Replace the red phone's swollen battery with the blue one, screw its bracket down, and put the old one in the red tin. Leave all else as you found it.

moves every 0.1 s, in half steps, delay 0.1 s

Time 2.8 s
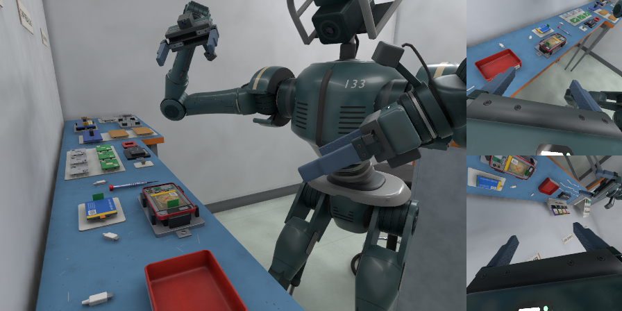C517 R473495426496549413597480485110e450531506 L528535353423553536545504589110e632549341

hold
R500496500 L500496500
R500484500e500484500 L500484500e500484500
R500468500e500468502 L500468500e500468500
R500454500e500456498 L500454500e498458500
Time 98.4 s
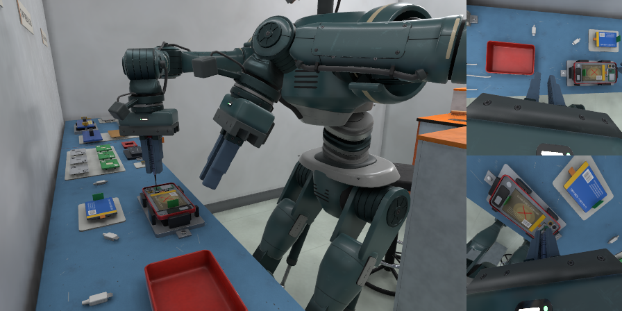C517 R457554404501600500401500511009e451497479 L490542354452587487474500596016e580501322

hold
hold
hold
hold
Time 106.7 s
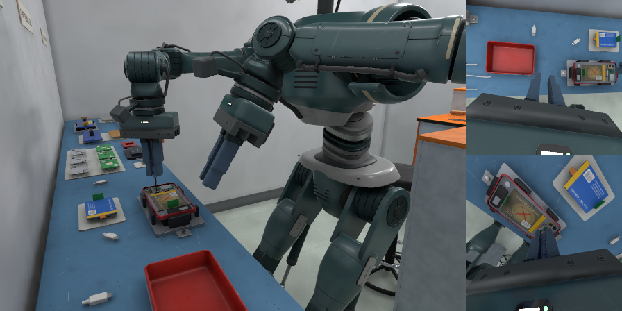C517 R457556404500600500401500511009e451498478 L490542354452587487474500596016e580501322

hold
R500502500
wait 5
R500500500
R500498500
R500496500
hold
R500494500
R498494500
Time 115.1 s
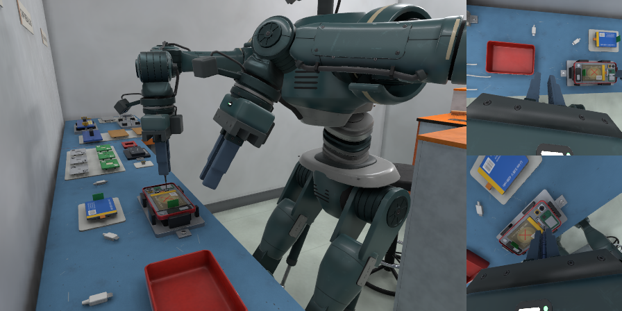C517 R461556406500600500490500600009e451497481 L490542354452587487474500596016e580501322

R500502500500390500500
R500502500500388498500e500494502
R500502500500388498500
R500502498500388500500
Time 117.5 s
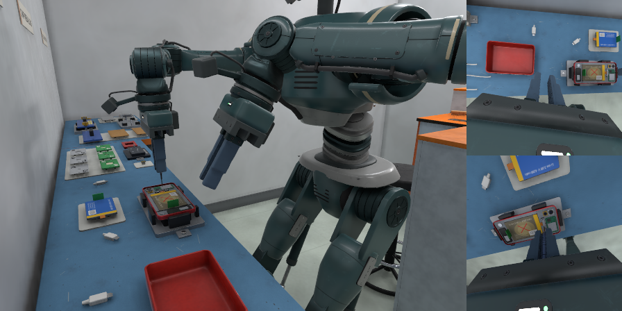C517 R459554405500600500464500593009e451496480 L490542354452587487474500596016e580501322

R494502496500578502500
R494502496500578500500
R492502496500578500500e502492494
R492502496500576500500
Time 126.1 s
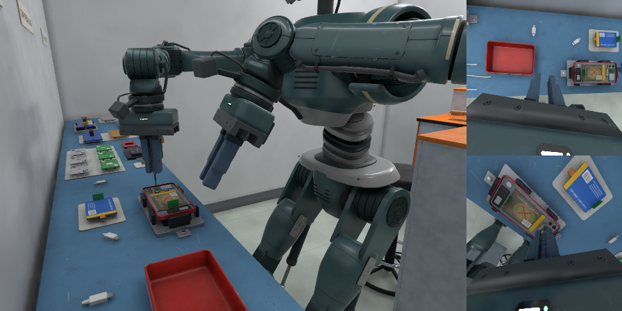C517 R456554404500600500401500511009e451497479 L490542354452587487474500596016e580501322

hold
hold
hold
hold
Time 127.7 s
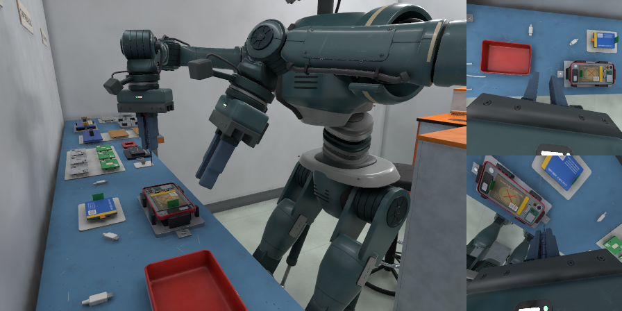C517 R451544419500600500403500524009e448492494 L487543358452586486472500596025e574501322

R465486601502524498500 L448516581500488500500
R465484599502524500500 L444514586500488500500
R465484599500526500500 L446516586500488500500e383508549
R465484597500526500500 L448518585500488500500e390506559
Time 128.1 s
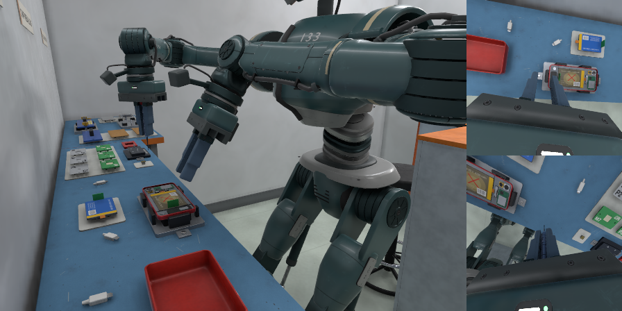C517 R443541440500600500409500542009e449490515 L476546375453586482464500593026e549505327

R467484593502524500500 L448516583500490500500
R474488573502518500500 L452520577500490500500
R483492548500512500500 L458526567500492500500
R491496524 L467536553
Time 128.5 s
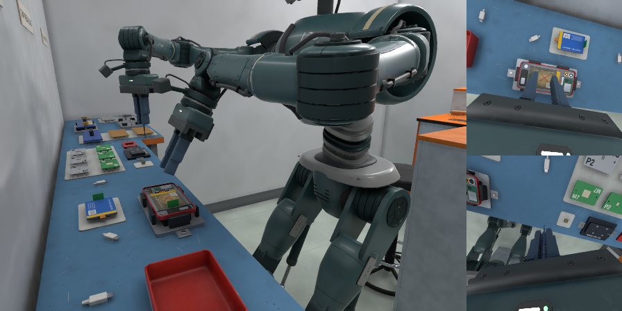C517 R435538461500600500419500558009e455490534 L463551395455587478455500589026e524508344

L477540541
L487534526500500502500
L492524516
hold
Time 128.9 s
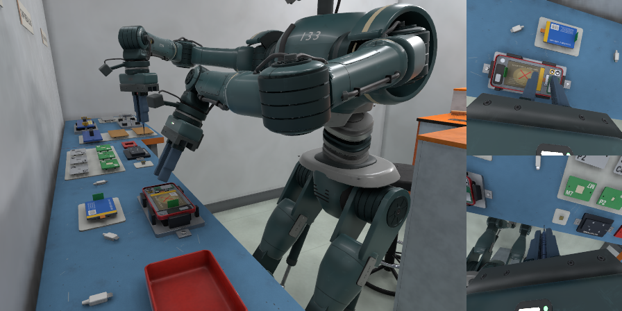C517 R435537463500600500419500559009e455490535 L459558402455586477454500589026e519512349

hold
hold
L500500500
hold
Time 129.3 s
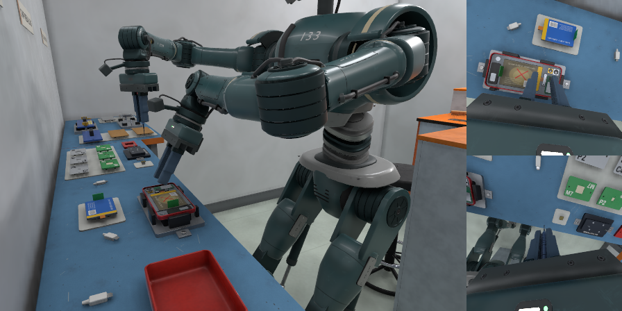C517 R435537463500600500419500559009e455490535 L459559403455586477454500589026e519512350

hold
hold
hold
hold
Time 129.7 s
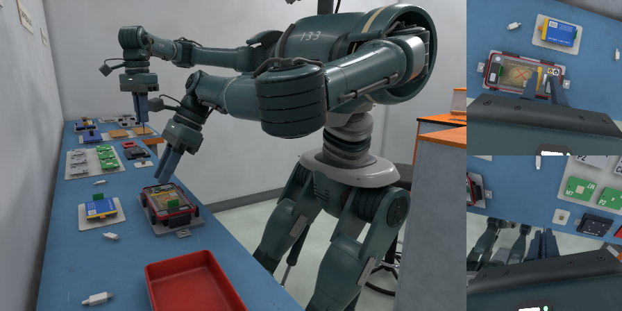C517 R435537463500600500419500559009e455490535 L459560403455586477454500589026e519512350

L498504500500500500487
L496510502
L496516504500502500500
L498518504
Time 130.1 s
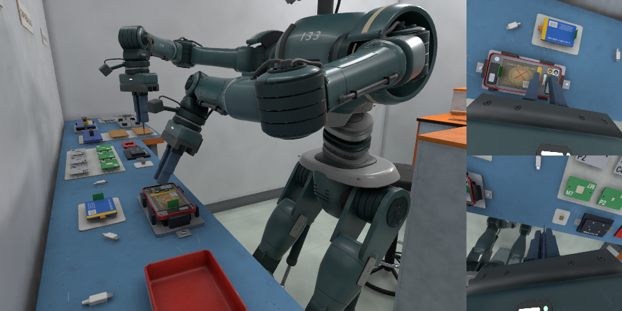C517 R435537463500600500419500559009e455490535 L458561403455586477454500589015e519513350

L498514502
L498510500
hold
hold
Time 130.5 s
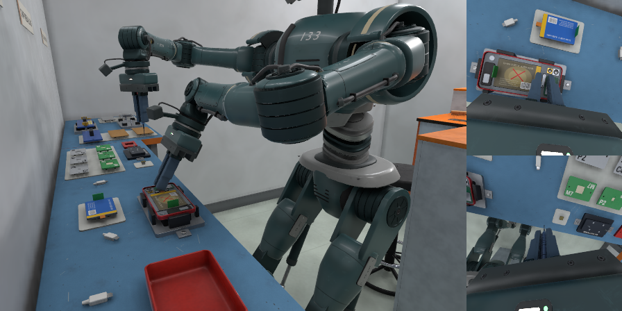C517 R435537463500600500419500559009e455490535 L458564404455586477455500589013e519514351

hold
hold
L502502500
L500504500
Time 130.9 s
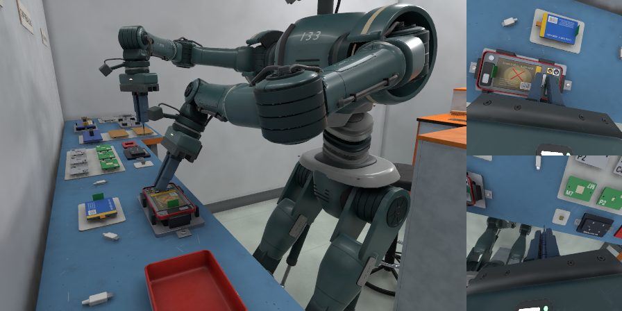C517 R435537463500600500419500559009e455490535 L458564404455586477455500589013e519515351

L500506500
hold
L500504500
L500500500
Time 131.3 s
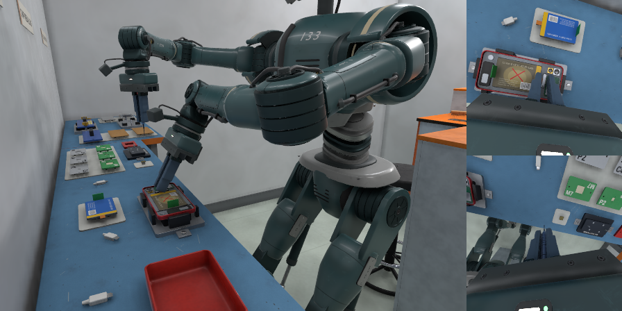C517 R435537463500600500419500559009e455490535 L458565404455586477455500589013e519515351

hold
hold
hold
hold
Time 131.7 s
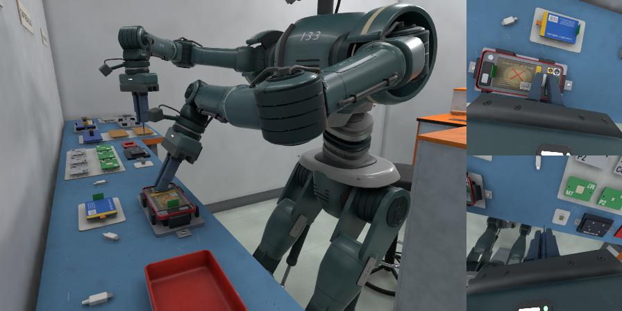C517 R435537463500600500419500559009e455490535 L458565404455586477455500589013e519515351

hold
L500500500500500500497
hold
hold
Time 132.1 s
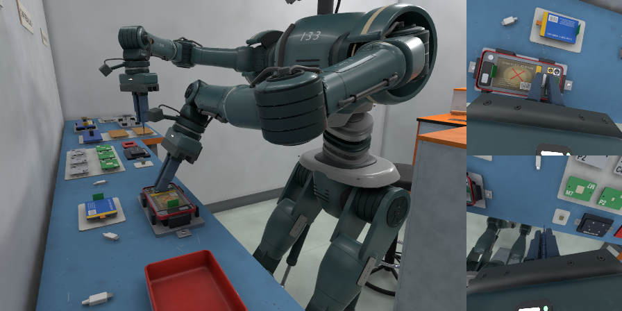C517 R435537463500600500419500559009e455490535 L458565404455586477455500589009e519515351

L500500500500500500497
hold
hold
hold
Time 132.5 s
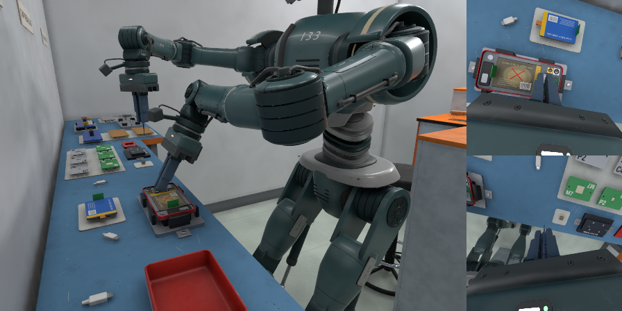C517 R435537463500600500419500559009e455490535 L458564404455586477455500589005e519515351

hold
L500500500
hold
L500498500
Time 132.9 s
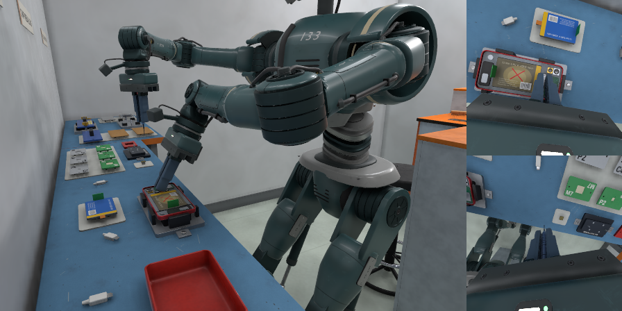C517 R435537463500600500419500559009e455490535 L458564404455586477455500589005e519515351

L500498500500502500500
L500500502500516500500
L498500504500530500500
L498500504500538500500
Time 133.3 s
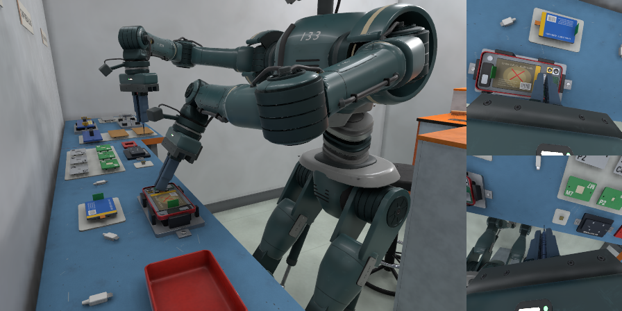C517 R435537463500600500419500559009e455490535 L458564404454586480459500591005e519515350

L498500506500540500500
L500500506500538500500
L500500504500538500500
L500500504500538500500
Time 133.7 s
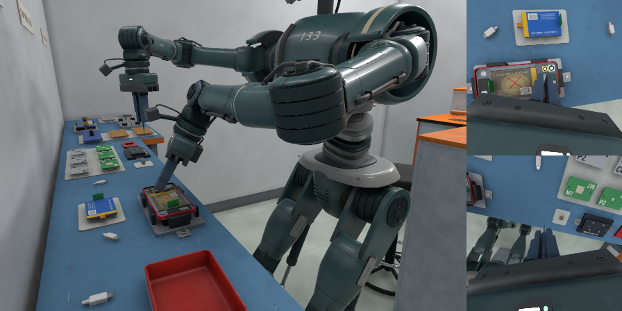C517 R435537463500600500419500559009e455490535 L457564405450586493487500599005e524513345

L500500504500538500500
L500500506500538500500
L500500504500538500500
L502500504500538500500
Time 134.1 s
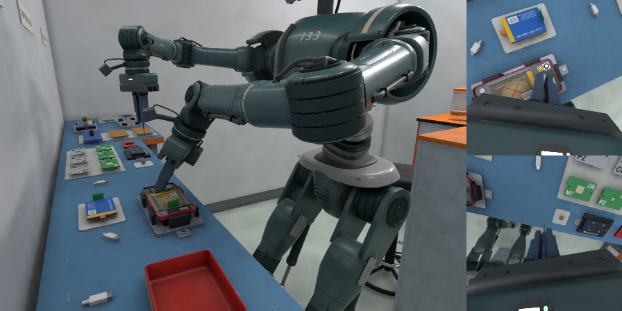C517 R435537463500600500419500559009e455490535 L457564406450586508516500599005e528512341

L502500504500538500500
L502500504500538500500e510486490
L502500504500538500500
L502498504500538500500
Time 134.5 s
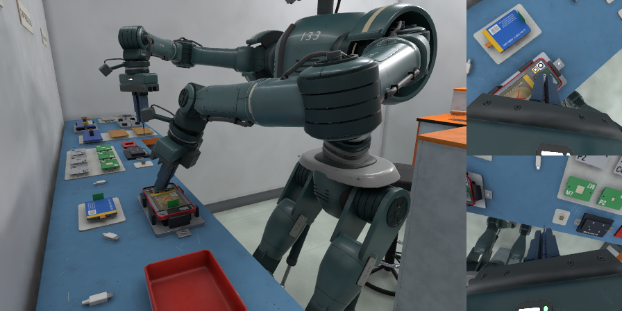C517 R435537463500600500419500559009e455490535 L458564408455586523546500589005e531510338

L504498504500538500500
L504500504500538500500
L502500502500536500500
L502500502500522500500
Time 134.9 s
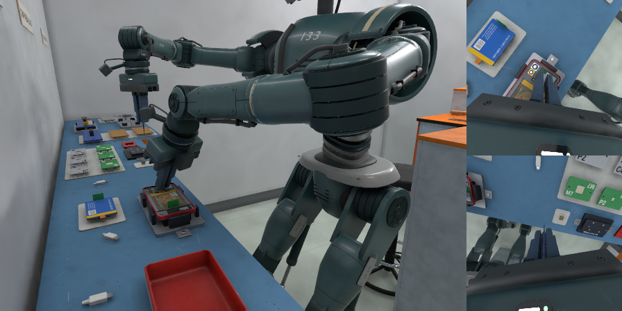C517 R435537463500600500419500559009e455490535 L458564408463586534567500575005e532509337

L502502500
hold
hold
L500500500498500500507
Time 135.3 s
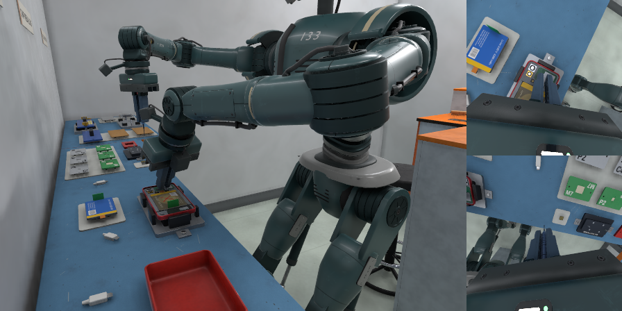C517 R435537463500600500419500559009e455490535 L459564409466586537574500568005e532510337

hold
L500500500500500500500
hold
L500498500
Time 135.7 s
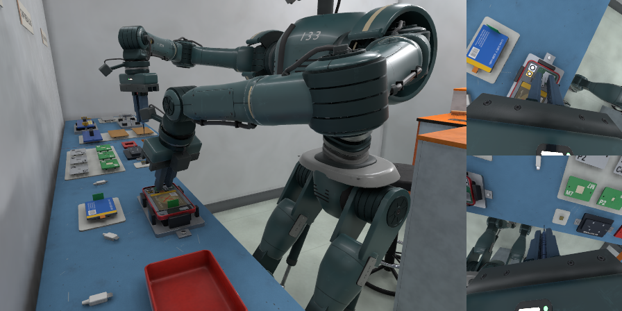C517 R435537463500600500419500559009e455490535 L459565409466587537574500568012e532510337

L500494500
L500488500500500500514
L500478498500496500500
L502474492500488500500
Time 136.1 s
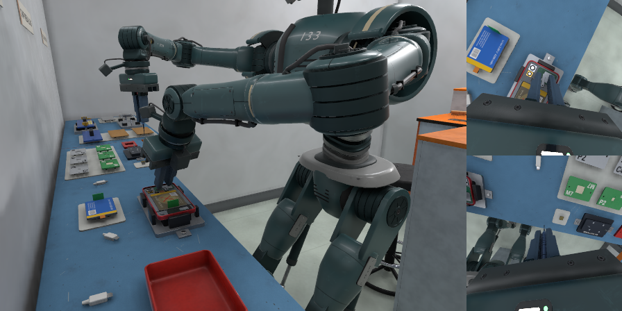C517 R435537463500600500419500559009e455490535 L459563409466587537574500568018e532509337

L507480480500470500500
L511490468500452500500
L513496460500440500500
L513498458500436500500
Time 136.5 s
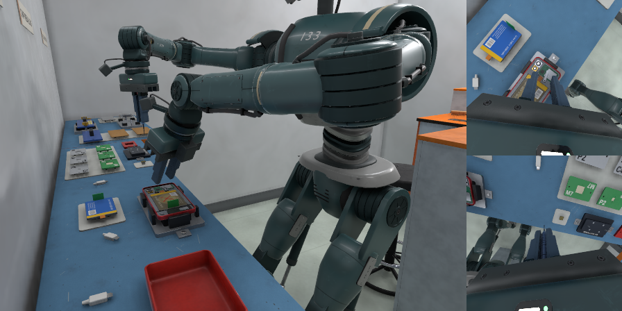C517 R435537463500600500419500559009e455490535 L460559405459586529558500582026e535507335

L515496458500436498500e510496494
L515496458500436498500e504494496
L517496458500436500500
L517498458500436500500
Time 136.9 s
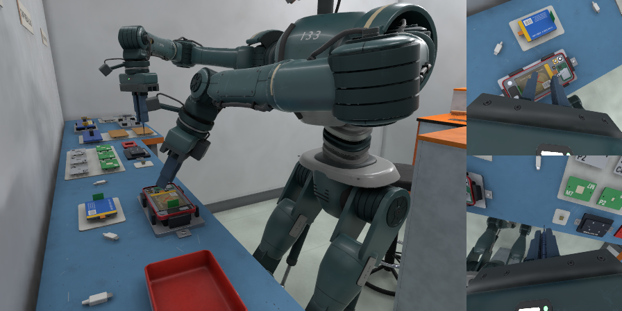C517 R435537463500600500419500559009e455490535 L463558395450587507514500599026e537506333

L517496458500436500500
L519498461500440500500
L515498470500452500500
L509498480500468498500
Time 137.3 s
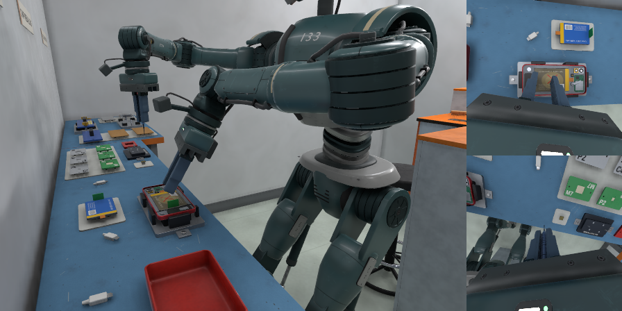C517 R435537463500600500419500559009e455491535 L467557386452586484468500595026e536507334

L504500490500484498500
hold
L500500500
hold
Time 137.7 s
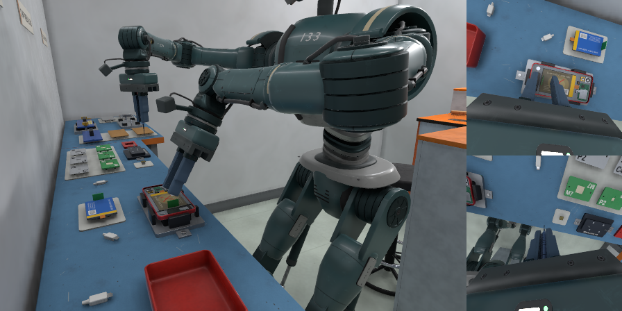C517 R435537463500600500419500559009e455491535 L468557383456587477454500589026e535508335

hold
hold
hold
L500508500500500500491
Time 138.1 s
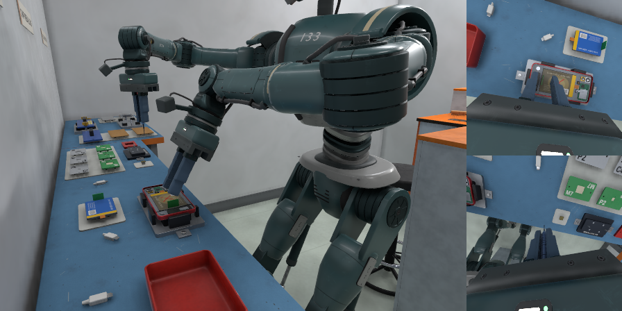C517 R435537463500600500419500559009e455491535 L468557384456587477454500589026e535508335

L500518500500500500486
L500524500
L500526500e502508500
L502524500e502506500
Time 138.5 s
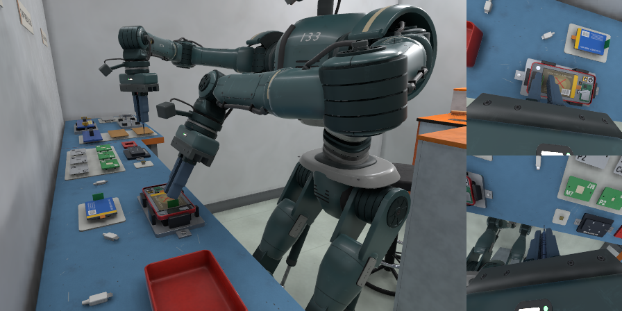C517 R435537463500600500419500559009e455491535 L468560383456587477454500589012e535509335

L500516500e502502498
L500508500e500502500
hold
hold
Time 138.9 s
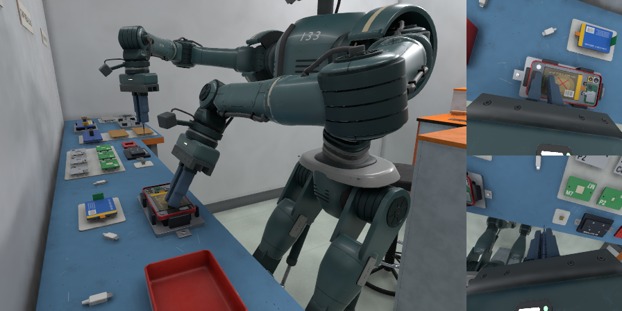C517 R435537463500600500419500559009e455490535 L468564383456587477454500589012e535510335

L500500500500500500488
hold
hold
hold
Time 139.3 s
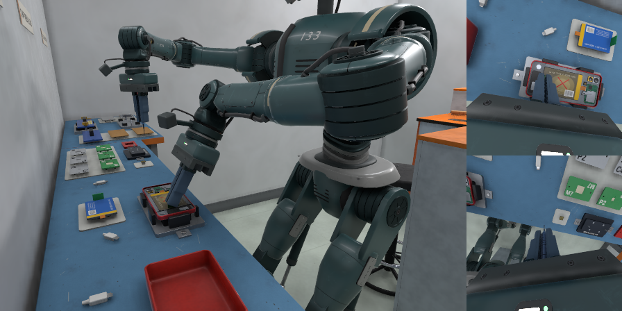C517 R435537463500600500419500559009e455490535 L468564383456587477454500589001e535510335

hold
hold
L500492500
L500484500
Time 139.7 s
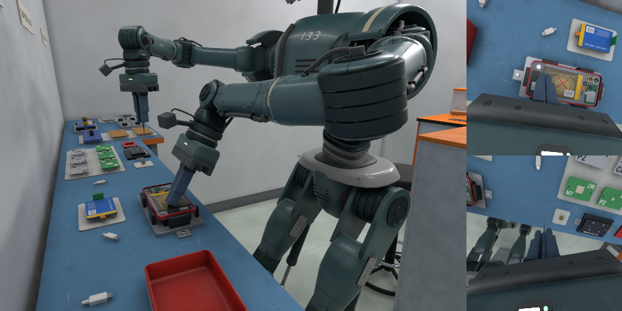C517 R435537463500600500419500559009e455490535 L468564383456587477454500589000e535510335

L500470500
L494464494
L471474469
L448490443
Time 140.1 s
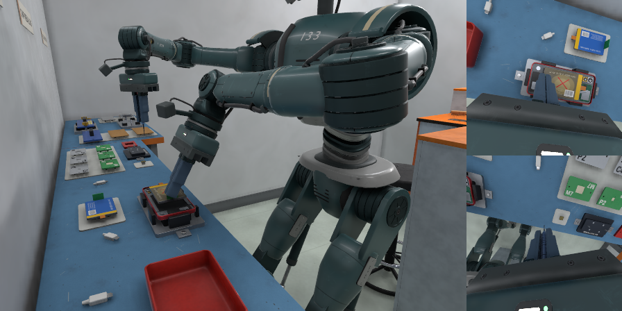C517 R435537463500600500419500559009e455490535 L468558383456587477454500589000e535507335

L436498430
L434500426
L434500424500500502500
L434502424e492494504
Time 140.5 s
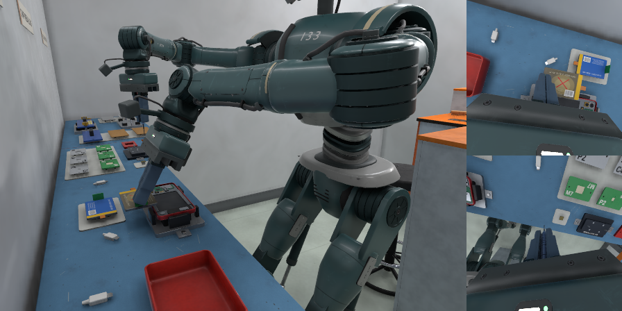C517 R435537463500600500419500559009e455490535 L456557369456587477454500589000e537506333

L434502426e486496508
L436504432e484498510
L455518451
L473530471
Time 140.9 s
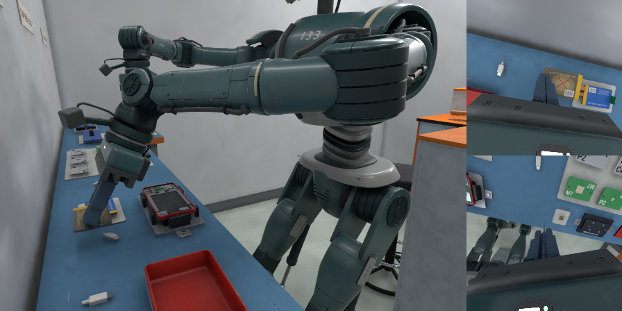C517 R435537463500600500419500559009e455490535 L442558353456587477454500589000e534506335

L488542488
L496546498
L500536500
L502524502
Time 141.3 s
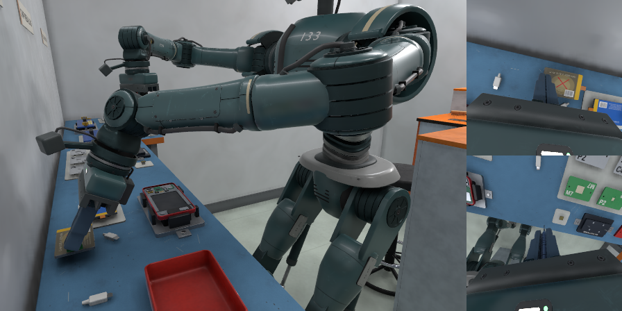C517 R435537463500600500419500559009e455490535 L438567349456587477454500589000e532510337

hold
L500504500
hold
hold
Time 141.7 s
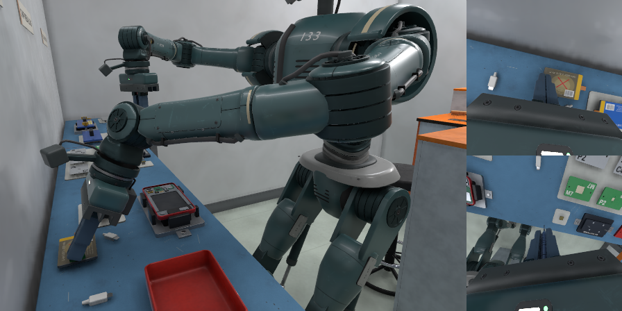C517 R435537463500600500419500559009e455490535 L438569349456587477454500589000e533511337

hold
L500500502
L500502500
L500506500
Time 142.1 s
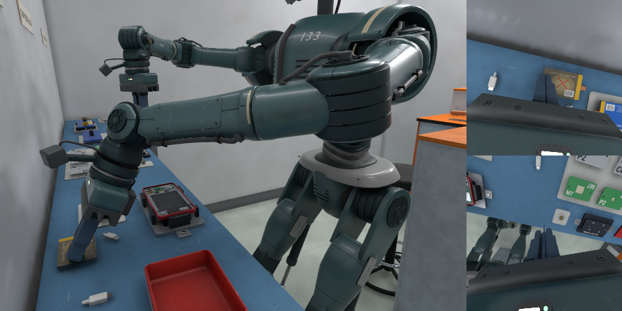C517 R435537463500600500419500559009e455490535 L438570349456587477454500589000e532511337

L500506500
L500504500
L500504500
L500506500
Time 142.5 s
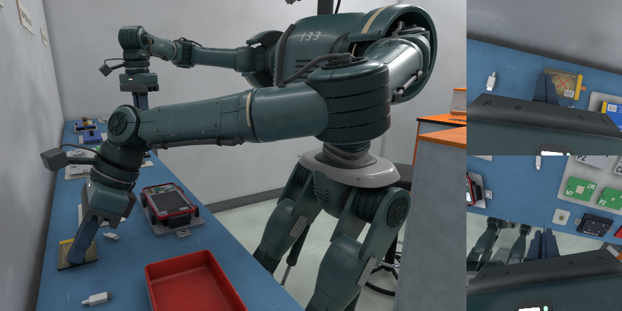C517 R435537463500600500419500559009e455490535 L438571349456587477454500589000e532512337

L500500500
hold
hold
hold
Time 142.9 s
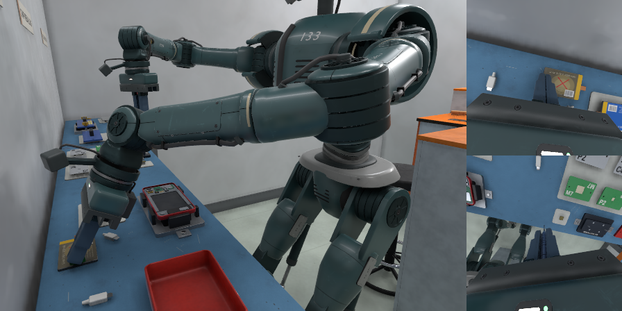C517 R435537463500600500419500559009e455490535 L438571349456587477454500589000e532512337

hold
hold
hold
hold
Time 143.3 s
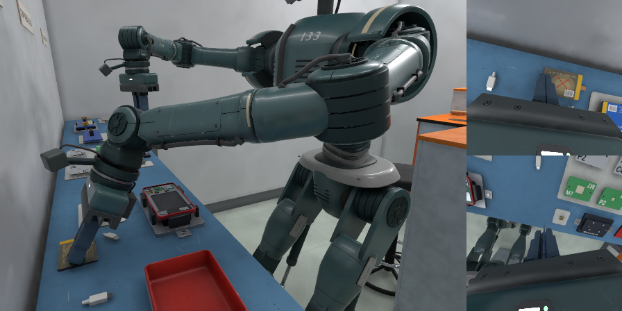C517 R435537463500600500419500559009e455490535 L438571349456587477454500589000e532512337

L500500500500500500514
hold
hold
hold
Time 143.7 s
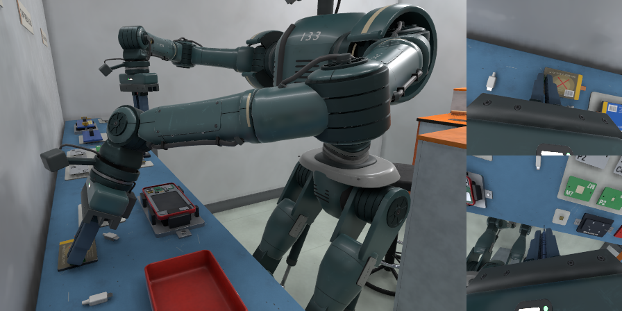C517 R435537463500600500419500559009e455490535 L438571349456587477454500589010e532512337

hold
L500490500
L500478502500500500512
L498464508
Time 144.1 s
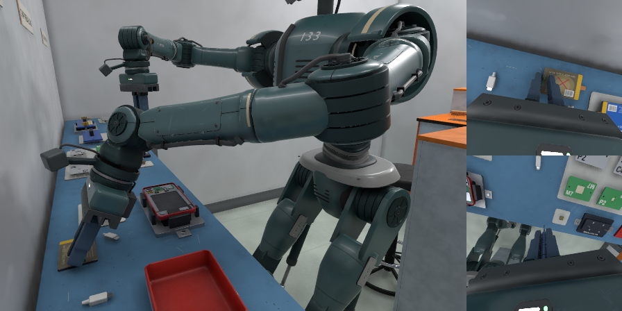C517 R435537463500600500419500559009e455490535 L438570349456587477454500589014e532512337

L495458520
L487466550
L480486583
L475496601
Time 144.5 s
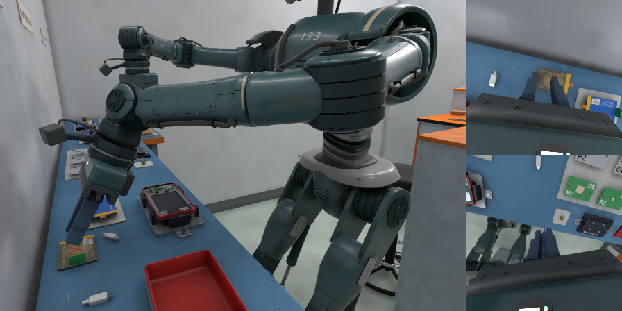C517 R435537462500600500419500559009e455490535 L437562354455587477454500589026e530508338

L473498603500498500500
L473498603
L473498603
L473498603
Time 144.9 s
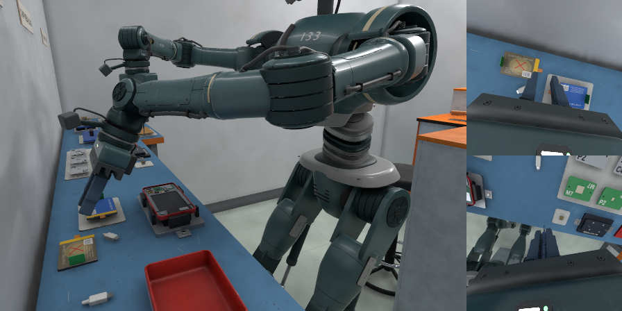C517 R435537463500600500419500559009e455490535 L431562376456587477453500588026e519509349

L475498601
L480498581500498500500
L486500554
L493500528
